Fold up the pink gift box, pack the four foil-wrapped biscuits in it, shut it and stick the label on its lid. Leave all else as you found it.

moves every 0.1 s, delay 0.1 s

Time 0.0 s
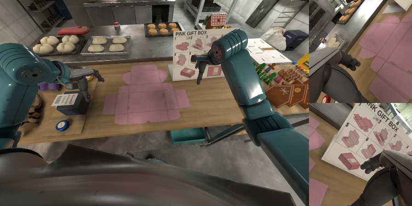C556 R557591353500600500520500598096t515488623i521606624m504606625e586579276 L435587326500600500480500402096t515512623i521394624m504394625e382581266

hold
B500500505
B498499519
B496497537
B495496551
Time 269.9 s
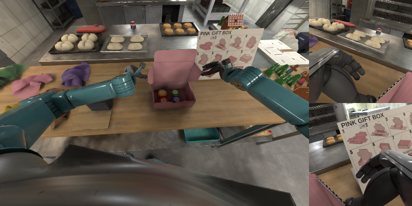C556 R567595364435562545557500582047t516515625i521576625m504576625e617567257 L485595359558562553568501426048t515486625i521424625m504424625e405578298

R480500501500481500500t501498500 L519500503499518500500e493490502
R480500502500481500500t501499500 L520500505499519499500t502501500e496491503
R481500504499482500500t502500500 L519500507500519499500t501500500e496491504
R481499505499482500500 L518499508500518500500e498490506
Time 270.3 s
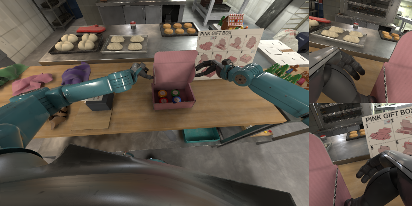C556 R558595364426562526532500595048t515514625i521576625m504576625e617560262 L494595360570562535545500411048t516486624i521424625m504424625e402574299

R481499506500482500500t501500500 L517500508500518500500t501500500e501489507
R481500506500483500500t501501500 L517500509500517500500t501499500
R483500507500484501500 L515500510500516499500t501498500
R485500507500486501500t502502499 L513500509500514499500
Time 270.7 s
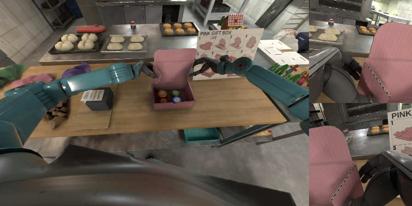C556 R551595366422562505507500600047t515515625i521576625m504576625e610561270 L501595363577562515520500402047t515486624i521424625m504424625e402569302

R491501504501491500500 L507499506500508500500t501498500
R496500501t502502500
Lt501498500
R500500500 Lt502498500
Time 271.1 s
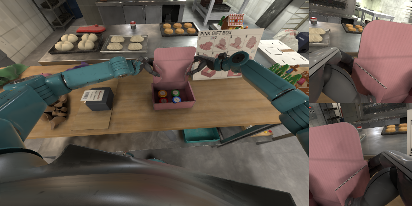C556 R547595367421561495493500600045t516516624i521576625m504576625e603563275 L505595364578562505506500400046t515484624i521424625m504424625e404566304

Rt501501500
Rt500499500i500496500m500495500 Lt501500500i500505500m500505500
R500500501t499499500 Lt500501500
Ri500496500m500495500 L501500501i500505500m500505500
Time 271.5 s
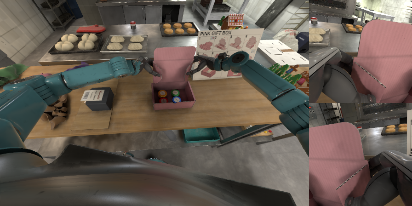C556 R547595367421562495493500600044t516517624i521575625m504575625e603563275 L505595364578562505507500400044t515483624i521425625m504425625e404566304

Ri500496500m500495500 Li500504500m500505500
Ri500496500m500495500 Li500504500m500505500
Ri500496500m500495500 Li500504500m500505500
Ri500496500m500495500 Li500504500m500505500
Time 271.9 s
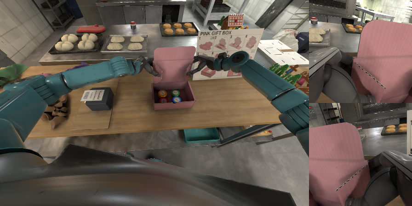C556 R547595367421562495493500600038t515516624i521570625m504568625e603563275 L505595365578562505507500400038t515485624i521431625m504432625e404566304

Ri500496500m500495500 Li500504500m500505500
Ri500496500m500495500 Li500504500m500505500
Ri500496500m500500499 Li500505500m500505500
Ri500496500 Li500505500m500500499
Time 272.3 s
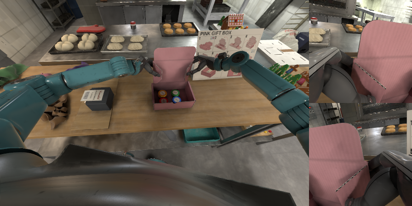C556 R547595367421562495493500600034t515515624i521565625m504563626e603563275 L505595365578562505507500400034t514485624i521436625m504438626e404566304

Ri500496500m500501500 Li500505500m500499499
Rt501506500i500499500m500499500 Lt501493500i500502499m500503499
Rt501514498i500495498m500496499 Lt501485499i499506498m500506499
Rt502522497i500491497m500494498 Lt502478496i499510496m500508498
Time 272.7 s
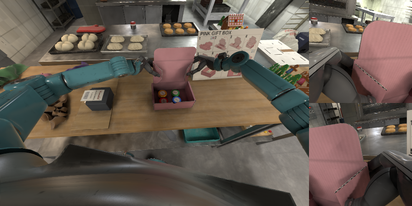C556 R547595367421562495493500600034t515514624i521562625m504564625e603563275 L505595365578562505507500400032t514486624i521439626m504438625e404566304

Rt502520496i499489496m500494498 Lt502480496i499512496m500507497
R500500501t501516497i499488496m500493498 Lt502484496i500513495m500510497
Rt500505499i500492498m500494499 L499500501t501490498i500511497m500509498
R501500501t499504499i500493498 Lt500494499i500508498
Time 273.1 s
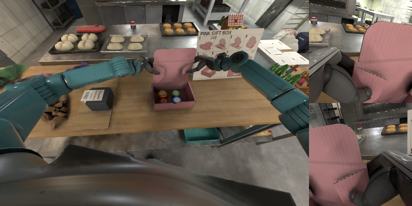C556 R546595367421562495493500600010t516531622i520555623m504557623e603563275 L505595365578562505507500400008t516469622i521447623m504446623e404566304

R502500502t499505499i500493498m500497499 L498500502t499493498i499506498
R501499503t500508498 L499499502t499494498i499503498m501502499
Rt500509497i499494497m501497499 L499500503t499492498i499506499m501505499
R501499502t500512497i499490497m501494499 L499500503t499490498i500508498m501506499
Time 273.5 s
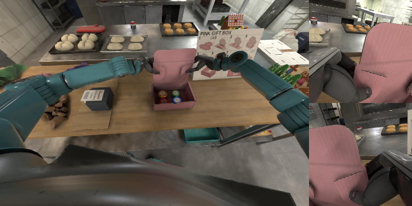C556 R546595368421562495494500600006t516532623i521552623m504553623e602563276 L505595365578562505507500400004t516468623i520450623m504450623e404566304

R501499502 L498500503t499488497i500509497m500507498
R501500503i500490497m500495499 L499500502t499489497i500507497m500505498
R500500503t499507498i500493498m500496499 L499500503t499491497i499504498m500504498
R500500502t499508498 Lt499489497i499506498
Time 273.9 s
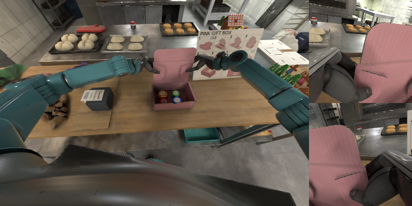C556 R546595369421562495494500600003t516533623i521550624m505551623e601563277 L505595366578562505507500400003t516469623i521452624m504452624e405566305

R500500501m500497499 L499500502t499491497i499504498
Rt499510497i499492497m500496499 Lt499489496i499506497
Lt498491498i500505498
Lt498489497i500506498
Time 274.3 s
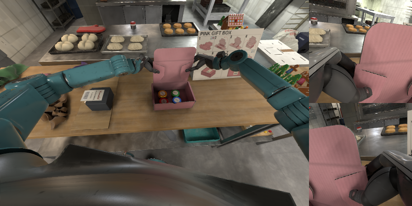C556 R546595370421562495494500600003t516532623i521550624m505550624e600563277 L505595367578562505507500400003t515469623i520451624m504452624e405566305

Lt499487496i500507497m500505497
Lt498491497i499503498m500503498
Li499504498m501504498
Lt498489497i499505498
Rt499508498i499494498 Lt499491497i500505498
Rt500503499i500498499m500499499 Lt500497499i500502499m499501499
R501500500t500499500i500501500m500501500 L499500500t500501500i500499500m499500500
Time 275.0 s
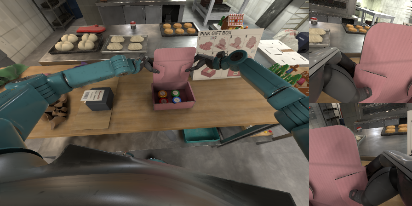C556 R546595370421562495494500600003t516532623i521550625m505550624e600563277 L505595367578562505507500400003t515469623i521451624m505452624e405566305

Rt500499500m500502500 Lt500501500i500498500m499498500
Rt500498500i500502500m500502500 L499500500t500502500i500498500m500498500
Rt500499500i500502500m500502500 Li500498500m500497500
Rt500496500i500508500m500507500 Lt499504500i500492500m500492500
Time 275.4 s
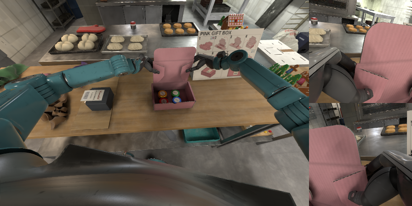C556 R547595370421562495494500600009t516529624i521552625m504552625e600563277 L505595367578562505507500400009t516473624i521449624m504449625e405565305

Rt499489500i500518500m500519500 Lt499510500i500484500m500484500
Rt499488500i500520499m500515500 Lt499517500i500478500m500482500
Rt500489500i500511500m500510501 Lt500523499i500477501m500481500
Ri500502501 Lt501525498i500480501m500482501
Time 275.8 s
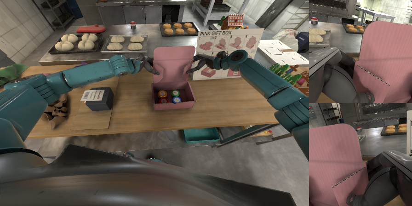C556 R547595370421562495494500600034t515519624i521568625m504568625e601563277 L504595367578562505507500400034t515483624i521433624m504435625e404565305

Ri500498501 Lt501527497i500482501m500481501
Lt502525495i500483500m500479500
Rt501501500 Lt502519494i500484500m500479500
Rt501502501 Lt500501500i500489499m501483499
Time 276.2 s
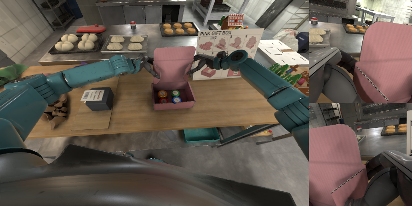C556 R547595370421562495494500600043t514513624i521571626m504570626e600563277 L504595367578562505507500400092t516516621i521408626m504410626e404565305

Rt501504501 Lt499492504i500493499m501491500
Rt502504500 Lt499489505i500497499
Rt502504500 Lt499490504m500499500
R500501501t501503500 Lt499492503
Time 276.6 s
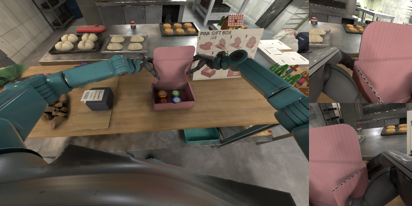C556 R547595370421562495494500600040t515516625i521571626m504570626e600563277 L505595367578562505507500400096t516517621i521397625m504394625e404565305

hold
Rt501502500 Lt499496501
hold
Rt500501500
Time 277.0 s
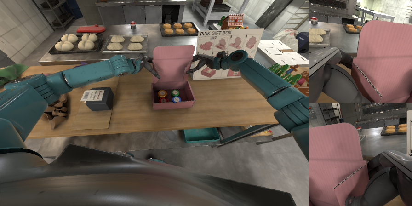C556 R547595370421562495494500600037t516518625i521571626m504570626e600563277 L505595367578562505507500400096t516510624i521394624m504394625e405565305

Lt499499500
Lt499500500
hold
Lt499500500
Lt499500500
Lt499501500
Rt499500500
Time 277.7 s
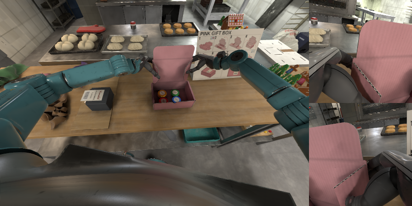C556 R547595370421562495494500600037t516519625i521571626m504570626e600563277 L504595367578562505507500400096t515511623i521394624m504394625e405565305

hold
Lt501500500
R500500500t499500499
R502499499 L498499499
R506498497 L494498497
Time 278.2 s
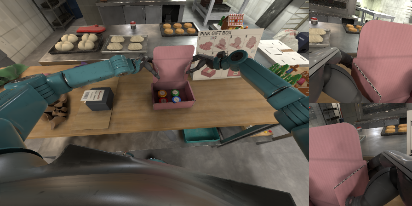C556 R547595370421562495494500600037t515518624i521571626m504570626e600563277 L504595367578562505507500400096t515512623i521394624m504394625e405565305

R515496496 L486496494
R523493496 L478494491
R531492495t501500501e512493493 L471492490
R534489495t501501501e513491493 L467492490501502500500
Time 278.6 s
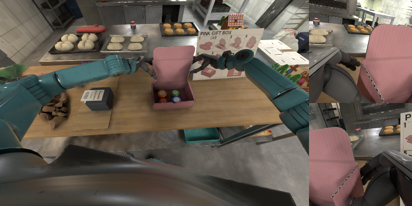C556 R552593368421562495494500600037t514518624i521571626m504570626e603562275 L499593365578562505507500400096t515512623i521394624m504394625e399564302

R531482496500500499500t501502501 L470496493502507504500
R523475497501500498500t500504500 L476501497503513509500
R513471497503501494500t500504500 L481503501504515511500
R505472496505502491500 L484505503504515512500
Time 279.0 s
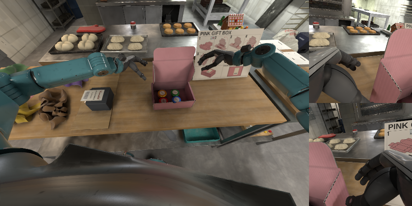C556 R565586366422563496494499600036t515520625i521570626m504570626e609558273 L487592362575567500497503400096t515512623i521394624m504394625e389556297

R499474496506503489500t500502500 L488507503504516512500e501480506
R496477496507503489500 L492510504505516511500
R494479496507502489500 L496511505506516510500
R494479497506502489500 L497512505506516510500
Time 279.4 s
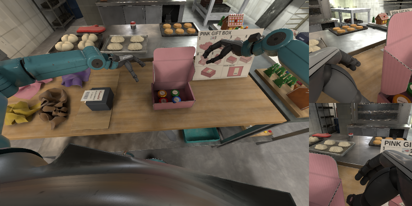C556 R566575365433574504497491600033t515523625i521570626m504570626e615550269 L481595363562578490474507404096t515512623i521394624m504394625e389549299

R494479497506503489500 L498510505507517509500
R493480496506503489500e505479498 L498510504507517508500
R493480496506502489500 L498510503508517507500
R491481497506502489500 L498509503509517506500
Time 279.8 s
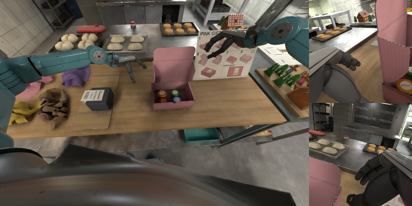C556 R564567364446583514499483598033t515523625i521570626m504570626e617543267 L479600365548586484451511414096t515512623i521394624m504394625e393550302

R487483498506503489500 L498508503509518505500
R483485498506503489500 L498508503509518504500
R478487499506502489500 L498508503509517504500
R473489500506502489500 L498508503509517504500
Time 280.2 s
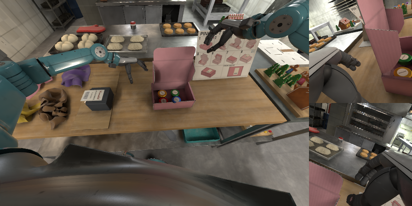C556 R559560363461589523499474597033t515523625i521570626m504570626e617536268 L478604366537591485430517431096t515512623i521394624m504394625e396554304

R468493501506502489500 L499508503510517504500
R464496501506502490500 L499509502510517503500
R461497502506503490500e476491521 L499509502509517503500
R461497502506503490500e474490521 L500510503509518504500
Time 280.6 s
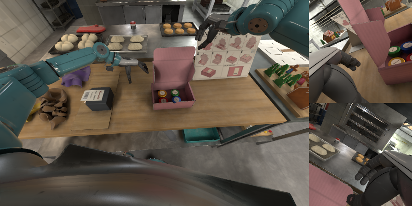C556 R547556364476592532497466594033t515523625i521570626m504570626e611533274 L477607367529595490414522453096t515512623i521394624m504394625e401558305

R461498502505502490500e471491521 L502511503509518504500
R462500502505502491500 L506514503509516503500
R466505502505502492500 L516522503507513502500
R472511501504502493500 L523529502505509502500
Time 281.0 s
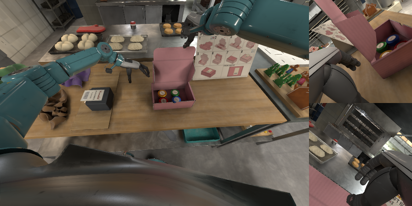C556 R531555365490591540495459591032t515523625i521570626m504570626e598529283 L478612368523597496405522479096t515512623i521394624m504394625e408561308

R485509501502501496500 L518521502
R495504500501500498500 L507507501501501501500
hold
hold
